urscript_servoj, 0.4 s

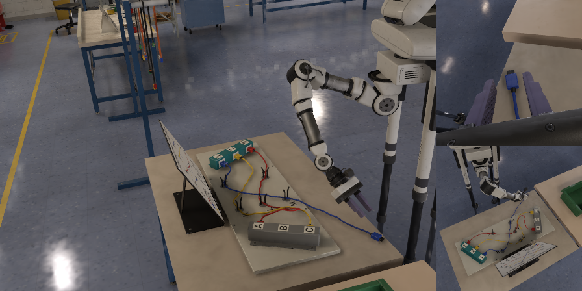R joints 6 117 -132 124 -147 -21 46, 429 379 96, -50 64 -58, 79 61 0, 37. Torso joints 670. Base. Camera 955 1673 1080, -2 -89 -46, -99 6 -8
servoj([0.1037, 2.0373, -2.2955, 2.1588, -2.5589, -0.3600, 0.7958])
rq_move(170)
set_torso([0.670])
set_base([0.000, 0.000, 0.0000])

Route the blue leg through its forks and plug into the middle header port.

servoj([0.0514, 1.9096, -2.3250, 2.1129, -2.5606, -0.2852, 0.7316])
